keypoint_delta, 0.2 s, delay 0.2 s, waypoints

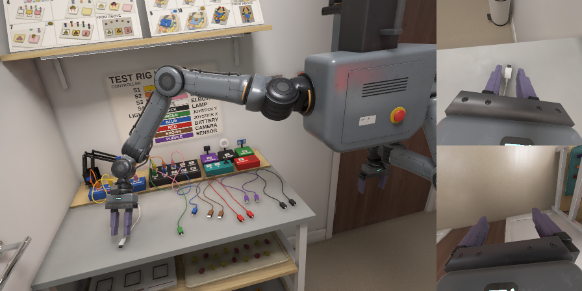R 632 740 1003, 0 100 0, -98 0 -19, 94. L -387 584 667, -5 79 -61, -100 0 8, 33. Base. Camera 1431, -4 41 91, 99 10 0

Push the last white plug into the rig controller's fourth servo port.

R500500500 L500527499498501500498501499 B500501500
